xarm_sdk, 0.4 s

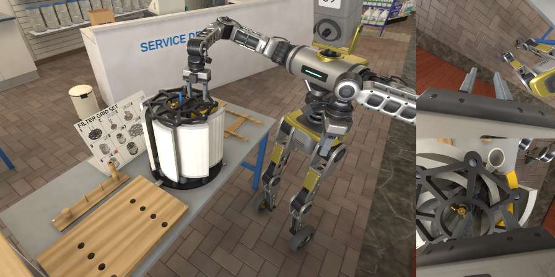R 471 -296 368, 1 0 -100, -58 82 0, 60. L 337 242 392, 0 0 -100, -77 -64 0, 39. Base. Camera 945 510 887, -42 -65 -63, -83 55 0
right.set_servo_cartesian([470.7, -295.5, 367.5, -180.0, 0.5, -144.9])
right.set_gripper_position(462)
left.set_servo_cartesian([337.1, 241.7, 391.6, -179.8, 0.2, -50.1])
left.set_gripper_position(299)
base.move(0.0, 0.0, 0.0)

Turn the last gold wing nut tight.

right.set_servo_cartesian([490.3, -308.8, 367.4, -179.9, 0.7, -144.7])
right.set_gripper_position(463)
left.set_servo_cartesian([337.3, 241.8, 391.5, -179.9, 0.2, -50.1])
base.move(0.1, 0.0, 0.0)
